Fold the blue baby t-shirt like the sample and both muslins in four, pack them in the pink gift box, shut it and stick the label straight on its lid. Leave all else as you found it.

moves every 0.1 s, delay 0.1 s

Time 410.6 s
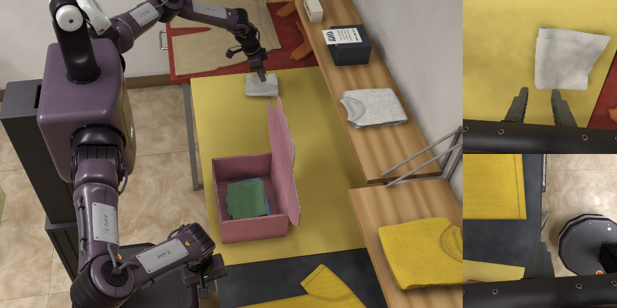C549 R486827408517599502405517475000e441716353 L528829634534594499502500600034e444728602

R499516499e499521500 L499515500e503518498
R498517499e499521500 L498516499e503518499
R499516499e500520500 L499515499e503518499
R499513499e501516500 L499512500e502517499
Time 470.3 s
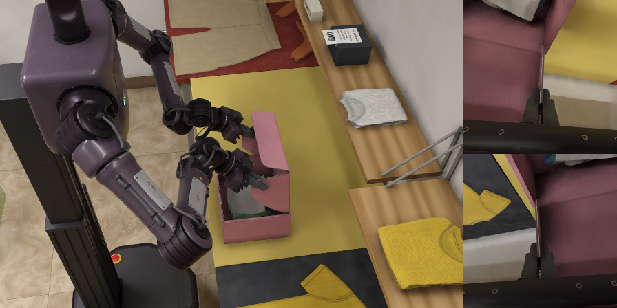C549 R523791470575566498504499600003e475730387 L515791521572565524467501595003e436749576

Re490517505
Re488518505
Re486519505
Re484520506
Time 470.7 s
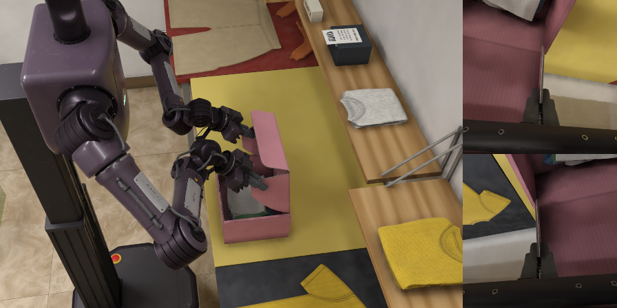C549 R523791470575566498504499600003e472736389 L515791521572565524467501595003e436749576

Re482521506
Re479522507
Re476523507
Re473523507
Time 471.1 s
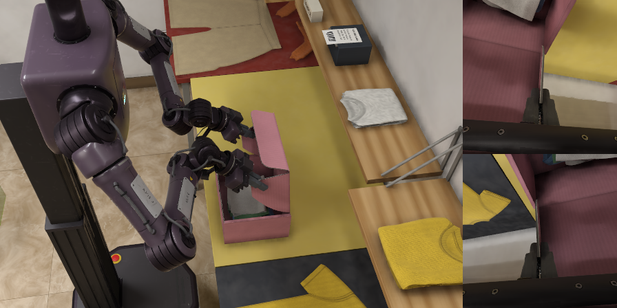C549 R523791470575566498504499600003e466743392 L515791521572565524467501595003e436748576

Re471523508
Re469522510
Re468521511
Re466520513
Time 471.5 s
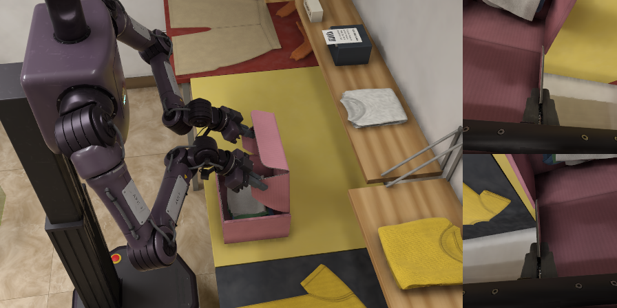C549 R523791470575566498504499600003e454753396 L515791521572565524467501595003e436748576

Re465518515
Re464516518
Re463515520
Re462513523 L498499498500501500500
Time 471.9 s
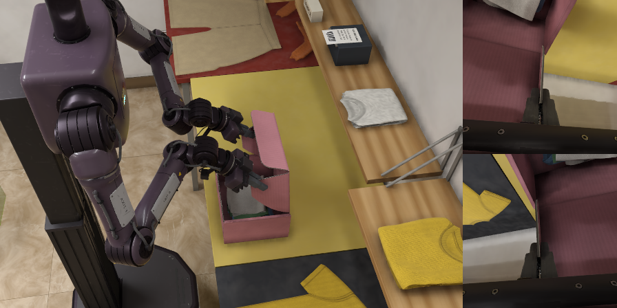C549 R523791470575566498504499600003e439761403 L515791521572565524467501595003e436749576

Re462510526
Re463507529
Re464505532
Re465502535
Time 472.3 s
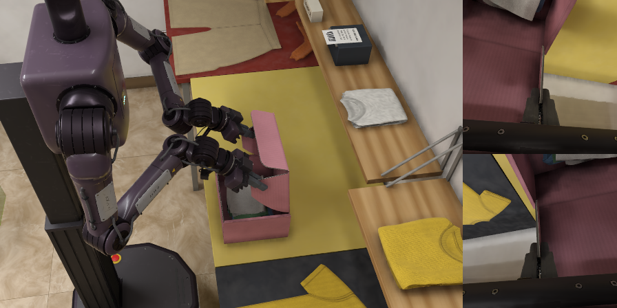C549 R523791470575566498504499600003e423765414 L515791521572565524468501595003e436749576

Re466498537
R498499501e469495535 L497499498
R495501500501499497500e476495517 L495501498501501497500
R492503499501499494500e481496497 L492504497501501494500
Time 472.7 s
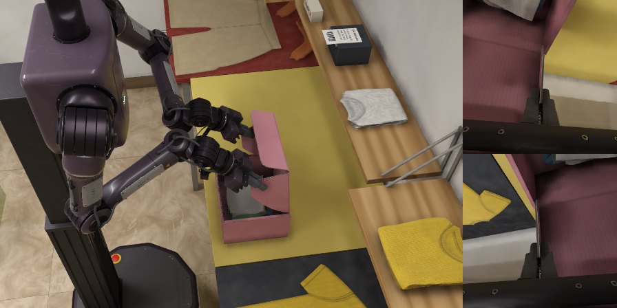C549 R523791470576565498504498600003e409764430 L515791521572565524468501595003e436749576

R490506498501499491500 L490506496501500491500e492508494
R488508498502499489500 L488508496502500490500e478516489
R486510499502499488500 L486510496502500488500e470518489
R486511499502499488507 L485512496502501487507e470516490
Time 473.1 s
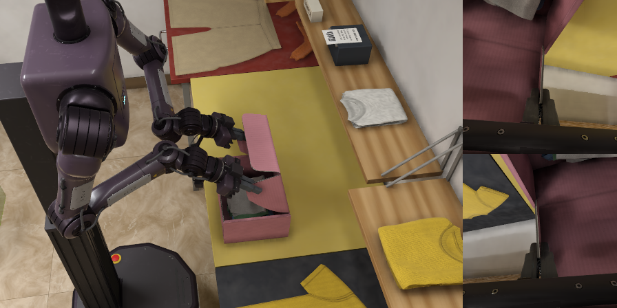C549 R518794469585553499503496600003e400762425 L511794521581554525468504595003e432752573

R486513500502499487500 L486513497502501487500e473513490
R487514500502499487500 L487514497502501487500e476511489
R488514500502499487500 L488514497502500486500e479510486
R489515499502499487500 L489515497503500487500e480510484
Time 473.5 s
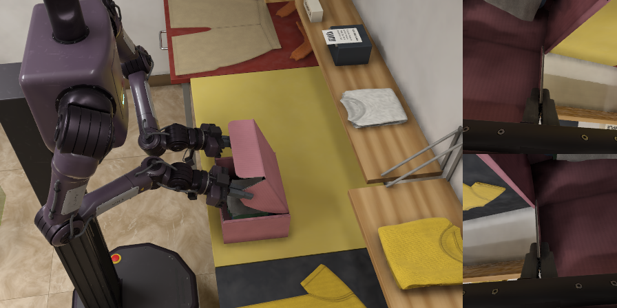C549 R513800468594535501502493600003e395760418 L506800520590535526469508595003e420758568

R490516499502499487500 L490516497503501487500e481509482
R491516500502499487500 L490516497502501487500e482509480
R492515500502499488500 L492515498502500488500e485508478
R494514500502499489500 L493514498502500489500e487508476
